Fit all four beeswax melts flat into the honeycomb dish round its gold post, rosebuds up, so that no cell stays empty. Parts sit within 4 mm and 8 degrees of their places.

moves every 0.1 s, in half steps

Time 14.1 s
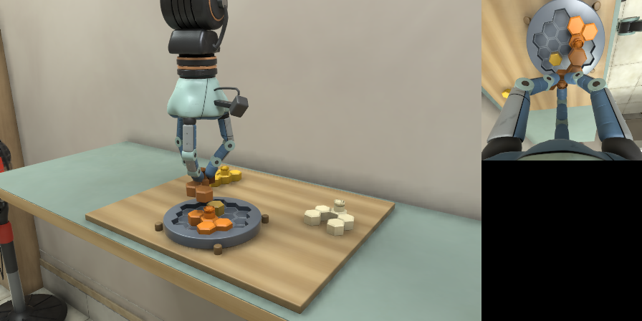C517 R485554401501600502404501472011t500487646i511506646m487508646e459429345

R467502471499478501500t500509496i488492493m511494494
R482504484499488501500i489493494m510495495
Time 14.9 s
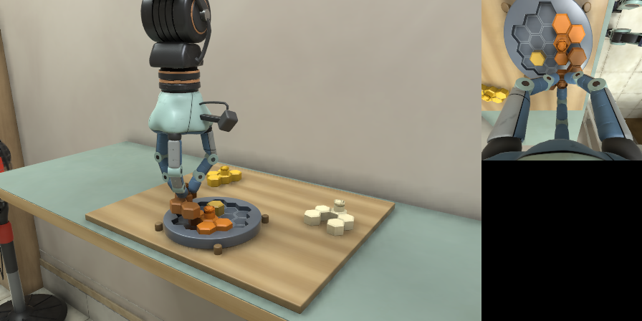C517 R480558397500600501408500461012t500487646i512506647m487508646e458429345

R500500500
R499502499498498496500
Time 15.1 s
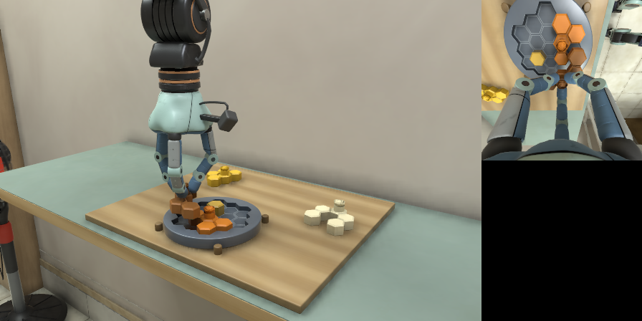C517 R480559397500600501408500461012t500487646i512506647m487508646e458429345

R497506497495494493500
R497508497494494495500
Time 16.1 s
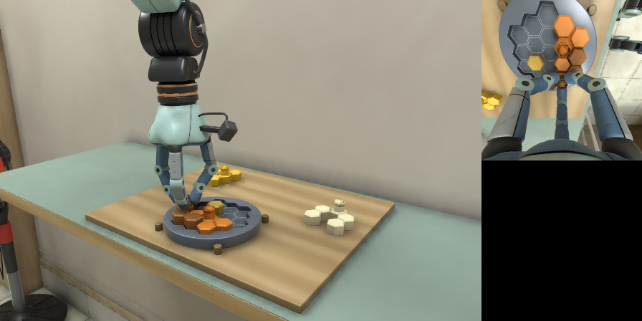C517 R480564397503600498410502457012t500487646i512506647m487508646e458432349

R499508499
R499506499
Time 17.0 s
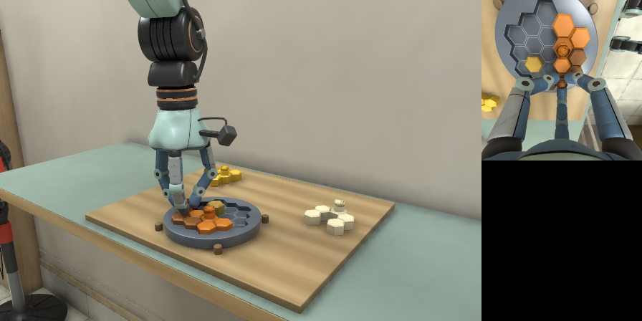C517 R480565396503600498410502457012t500487646i512506647m487508646e458433349

R500498500t500499500i501500500m500501500
Rt500498500i502501500m498501500
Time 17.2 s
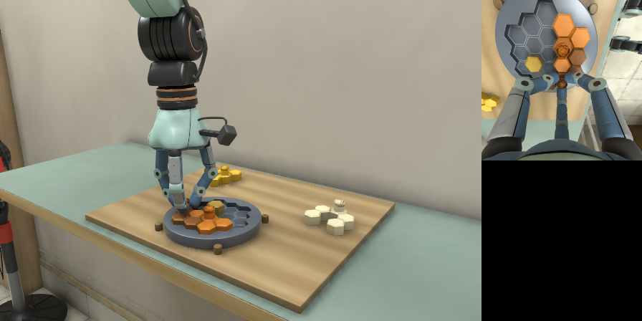C517 R480565396503600498410502457013t500486647i512507647m486508646e458433349

R500496500t500496500i503502500m496502500
R500490500t500488500i511506500m490506500
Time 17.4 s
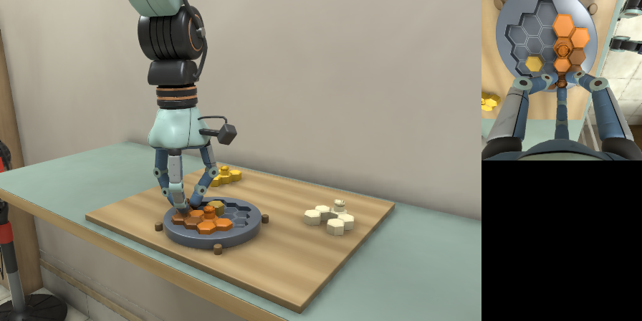C517 R480565396503600498410502457017t500484647i514508647m485509646e458433349

R500484500t500487500i511507500m489506500
R502478507500506500500t500491500m494504500
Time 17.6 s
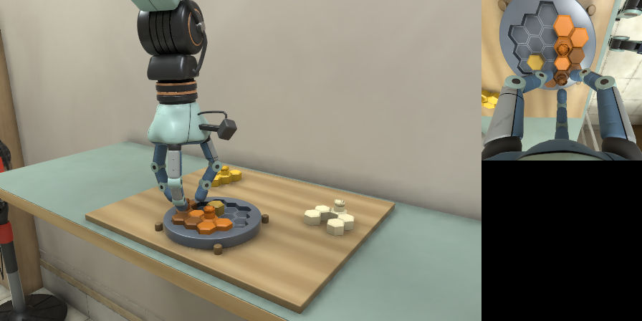C517 R480563396503600498410502457033t500476647i520511647m478513646e458432348

R504476520500518500500
R512482540500538500500i501501500
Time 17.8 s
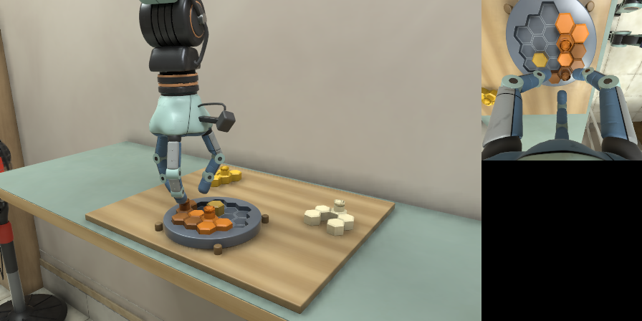C517 R481559399503600498406502466040t500472647i524514647m476515646e458431348

R519492563500560500500
R523498580500576500500
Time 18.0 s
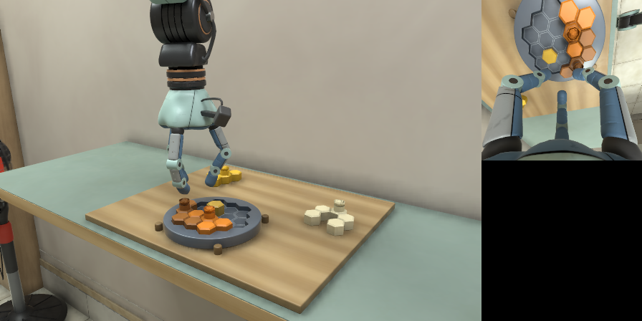C517 R483559407502600497400502491040t500472647i524514647m476515646e458434350

R527500592503588500500
R529502596503594500500
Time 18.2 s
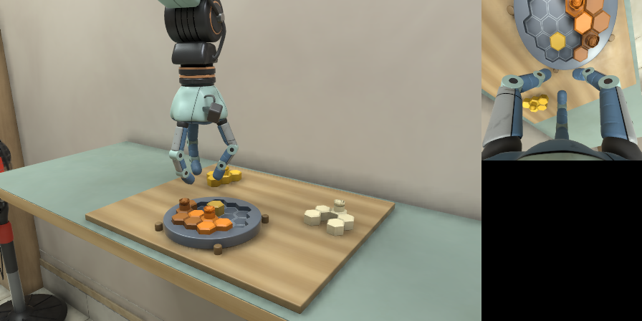C517 R486559417501600498403502525040t500472647i524514647m476515646e460440355

R528502598501598499500
R526500594503592497500
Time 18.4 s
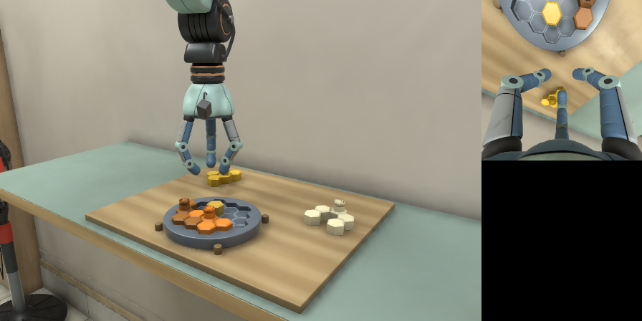C517 R489559427501600497418502557040t500472647i524514647m476515646e461448360

R526500591503588497500
R522502577504576498500
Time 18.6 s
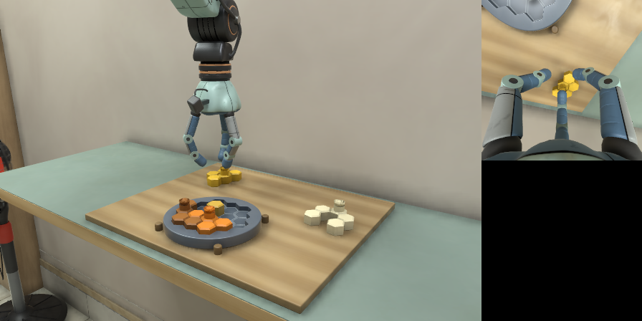C517 R492559437500600498440502580040t500472647i524514647m476515646e462457365

R519506560504558498500
R514508542501540499500
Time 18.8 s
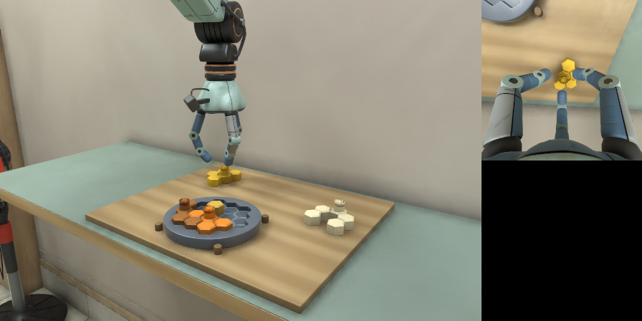C517 R493560443500600498457502590040t500472647i524514647m476515646e463465368

R508510524501524499500
R503508511501512499500
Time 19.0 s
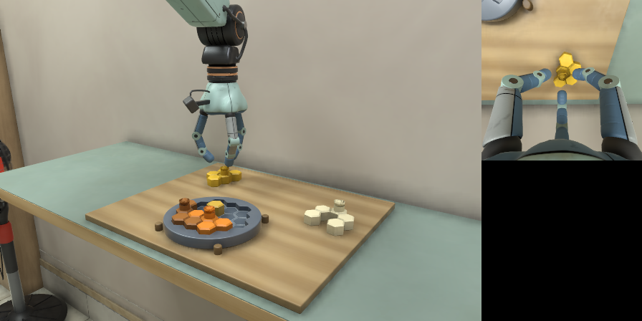C517 R494561445501600498464502593040t500472647i524514647m476515646e463470369

hold
hold
R501500501t500501500i499499500
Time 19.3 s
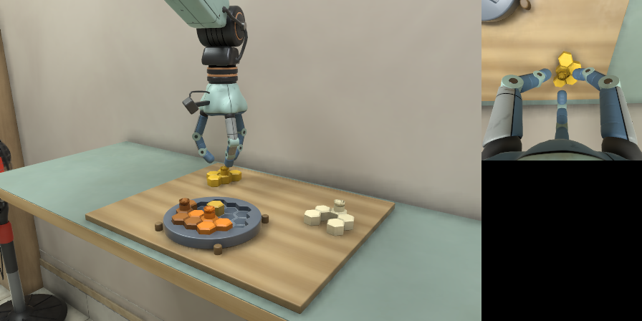C517 R494561445501600499464502593040t500472647i524514647m476515646e463471369

R501508501503500500500t500505500i495497500m503498501
R500518500504500501500
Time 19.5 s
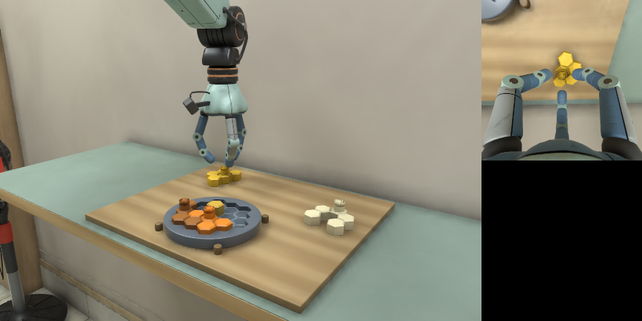C517 R494562445501600499464501593038t500474647i523513647m476514646e463471369

R500524500t500505500i495497500m504497500
R501524499t500505500i495497500m505497500
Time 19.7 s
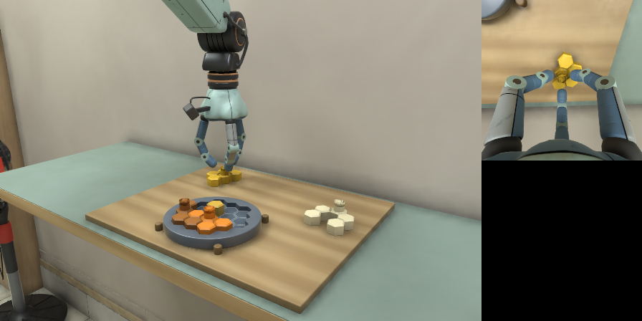C517 R494564445500600500464500593031t500477647i520512647m479513647e463471369

R500520500t500505500i495497500m505497500
R500512500t500505500i495497500m505497500
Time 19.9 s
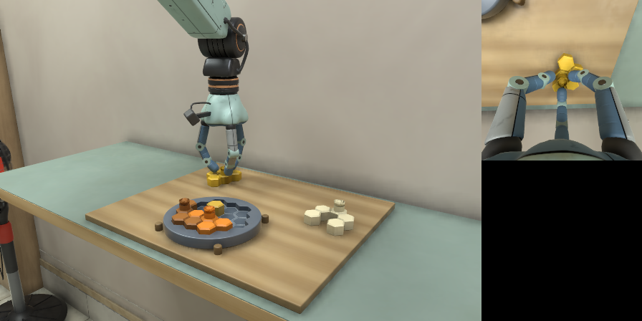C517 R494566445500600501464500593024t500480647i517510647m482511647e463473370

R500506500t500505500i495497500m505497500
Rt500505500i495497500m505497500
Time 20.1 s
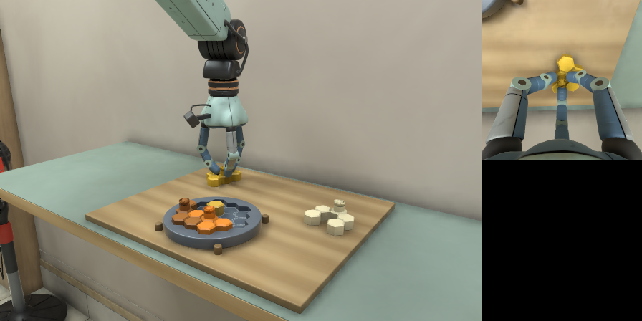C517 R494567445500600501464500593018t500483647i514508647m484509647e463473370

Rt500505500i495497500m505497500
Rt500500499i499499500m505497500
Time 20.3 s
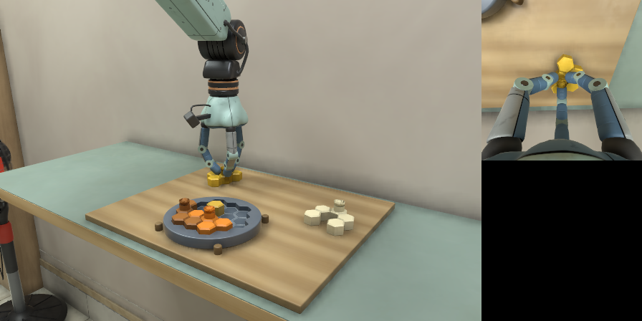C517 R494567445500600501464500593014t500485647i513507648m486508647e463473370

Rt500504498i495497497m505497497
Rt500509495i488493493m511494493
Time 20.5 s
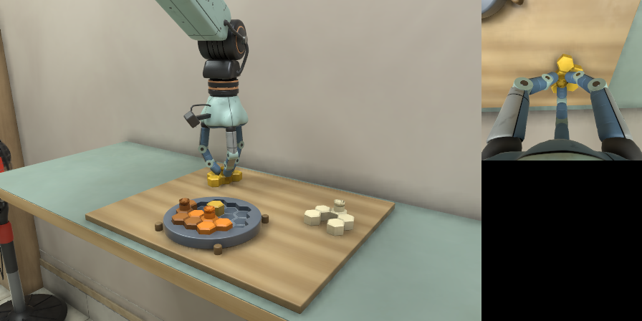C517 R494567445500600501464500593014t500485647i513507648m487507648e463473370

Rt500514493i483491489m515491490
Rt500512494i485492491m513492492
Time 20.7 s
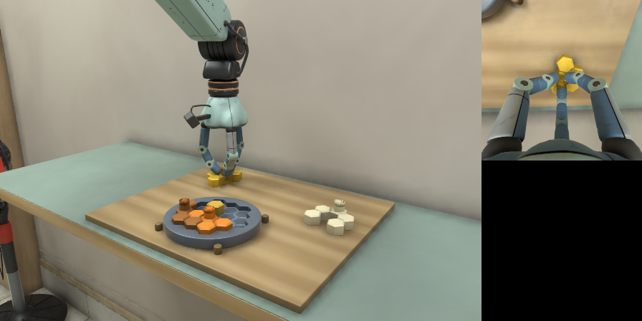C517 R494567445500600501464500593012t500486646i512506647m488507646e463473370

R500492500t500511495
R500478500
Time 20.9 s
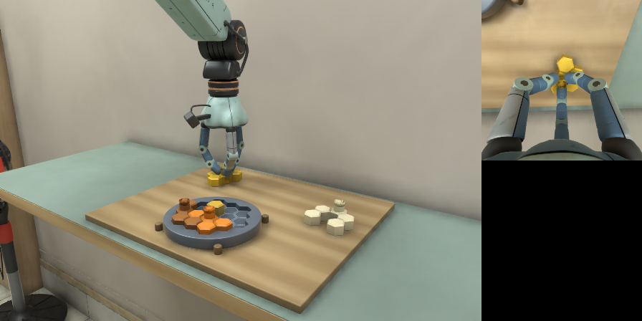C517 R494567445500600501464500593011t500486646i511506646m488507646e463473370

R500458500
R500446497
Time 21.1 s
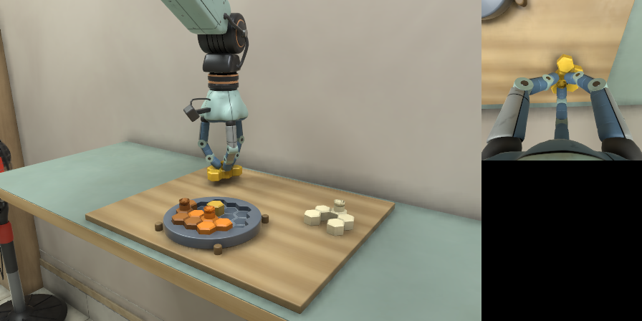C517 R494563445500600501464500593011t500486646i511506646m488507646e463470369

R502448489500494500500
R506462473500488500500
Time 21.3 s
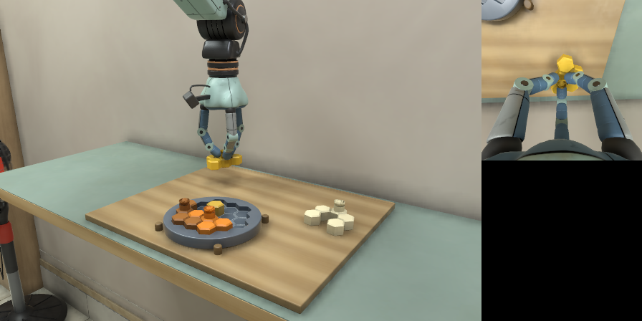C517 R494557444501600501463500593011t500486646i511506646m488507646e463466368

R509480449500478500500
R512492427500468500500
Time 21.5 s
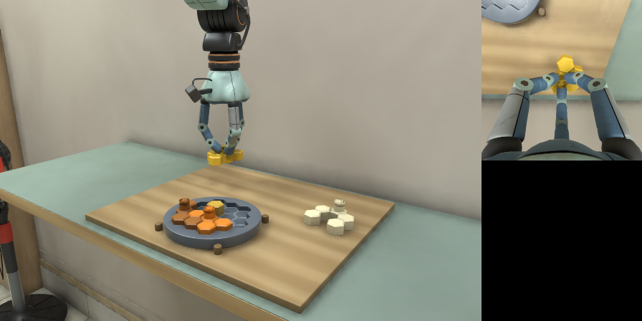C517 R495555441501600501458499591011t500486646i511507646m488507646e463459365

R515498411500458500500
R516500404500456500500t500512494i485491491m515492491
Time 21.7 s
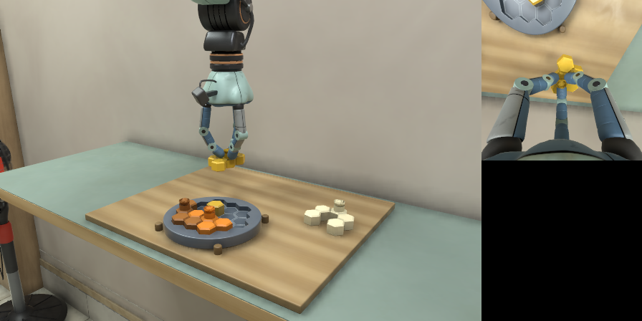C517 R497554429501600501443499582011t500486646i511507646m488507646e464450360

R516500399499454501500t500513494i484491490m516491490
R517498397499454501500
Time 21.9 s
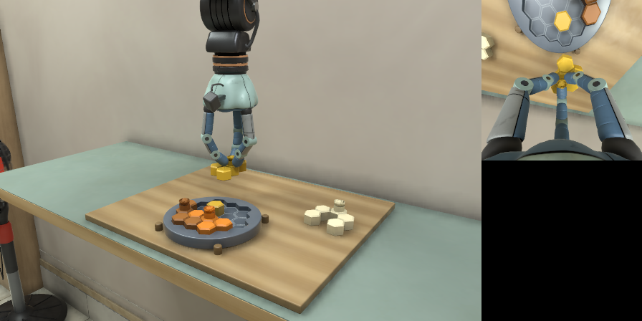C517 R498554421501600502432499574011t500486646i512506646m488507646e466443354

R516498404499458501500
R514500413500460500500
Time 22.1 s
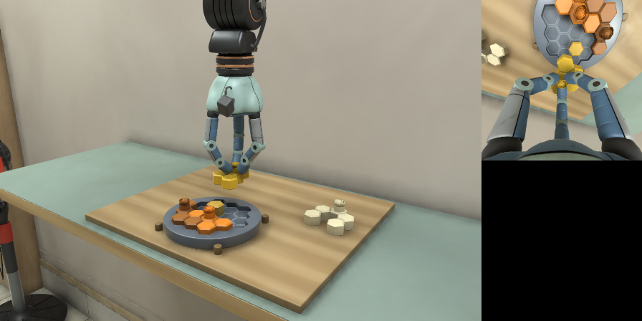C517 R501554408500600502419499559011t500487646i511507646m488507646e467437349

R512500427499466499500
R510500444497474500500
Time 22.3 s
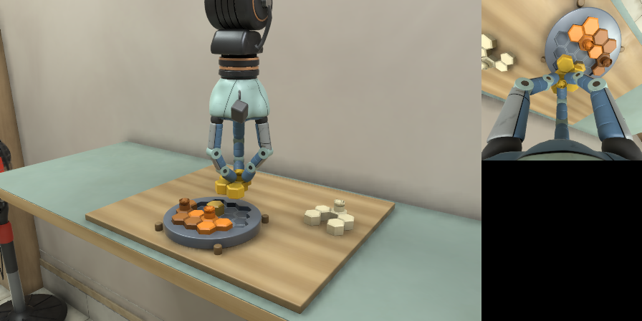C517 R502554399500600502412499547011t500487646i511507646m488507646e467433345

R507502466499484501500
R505506480500492500500
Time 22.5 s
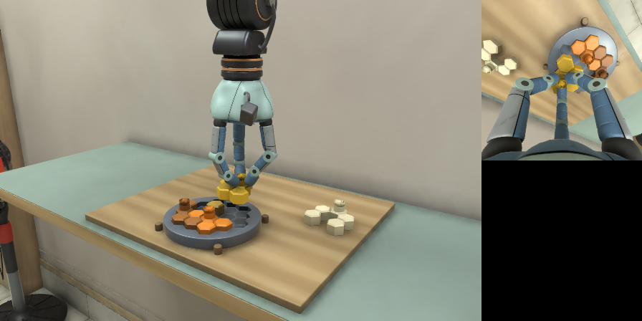C517 R503554396500600501409499542011t500487646i511507646m488507646e468432343

R501518493
R500526497
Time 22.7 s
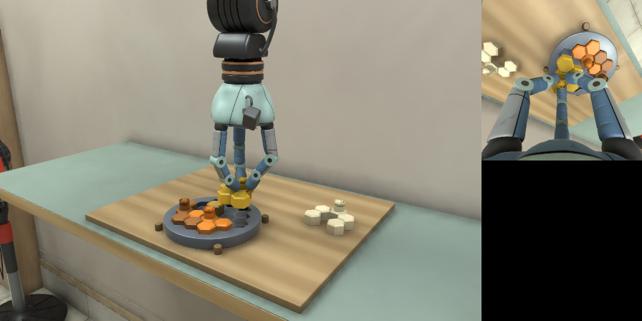C517 R503556394500600501408499540011t500487646i511507646m488507646e468432343

R500518500
R500506500
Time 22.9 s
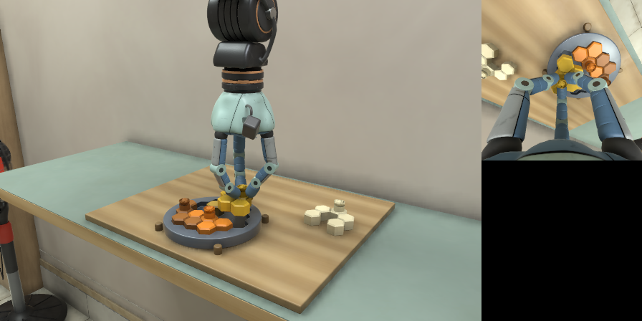C517 R503559394500600501408499540011t500487646i511507646m488507646e469433344

hold
hold
R500502500499498499500
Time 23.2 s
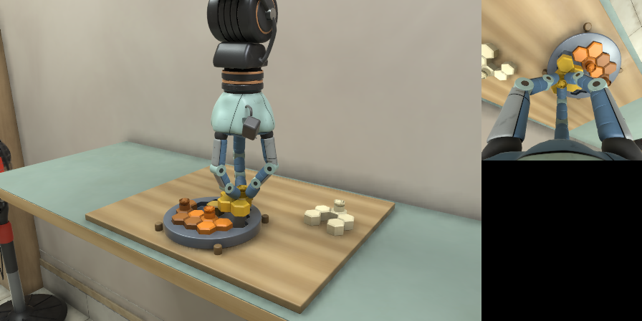C517 R503559394500600501408499540011t500487646i511507646m488507646e469434344

R499506501
R497508500499498499500
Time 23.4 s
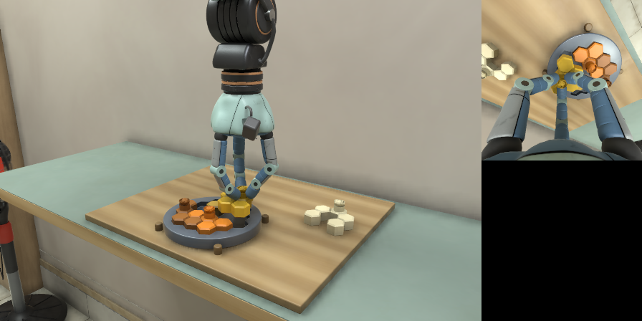C517 R503559394500600500408500539011t500487646i511507646m488507646e469434344

R499510499
R500510500
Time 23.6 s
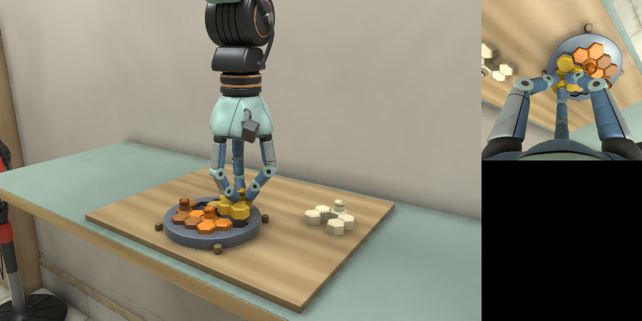C517 R503560394501600500408501539011t500487646i511507646m488507646e469434345

R500510500
R499508501
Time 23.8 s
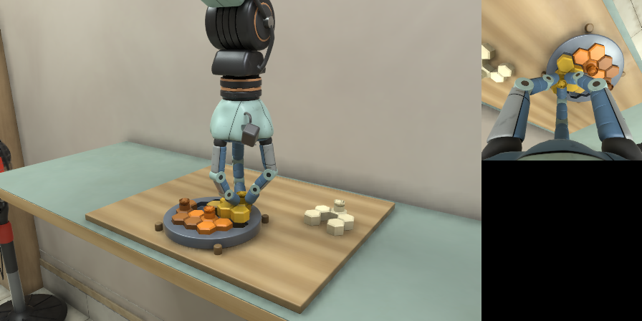C517 R503561394501600500408501539011t500487646i511507646m488507646e469435345

R496508499501498499500
R496508499
